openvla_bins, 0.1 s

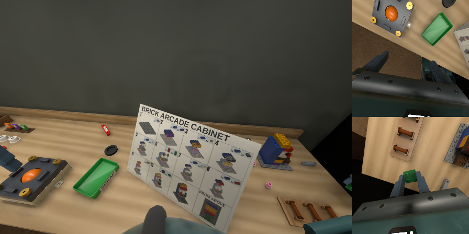R 580 223 379, -26 84 48, -40 -55 74, 31. L -435 117 269, 1 80 60, 99 -9 10, 110. Base. Camera 1356, 0 -80 -59

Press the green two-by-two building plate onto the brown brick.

121 117 140 128 137 136 47 128 128 128 128 128 128 255 128 128 128
